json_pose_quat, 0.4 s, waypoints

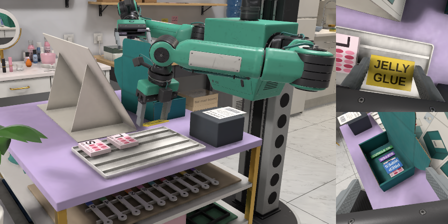R 461 -208 218, 29 73 -62, 93 -38 -1, 110. L 648 191 65, 1 -24 -97, -100 -2 -1, 74. Base. Camera 1219 1019 406, -58 -76 -30, -80 60 3
{"right": {"position": [0.461, -0.208, 0.218], "rotation": [0.246, -0.747, -0.500, -0.361], "gripper": 0.110}, "left": {"position": [0.648, 0.191, 0.065], "rotation": [0.081, 0.708, -0.696, 0.089], "gripper": 0.074}, "base": [0.000, 0.000, 0.000]}

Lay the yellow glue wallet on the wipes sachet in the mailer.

{"left": {"position": [0.644, 0.190, 0.079], "rotation": [0.080, 0.715, -0.688, 0.092], "gripper": 0.064}}
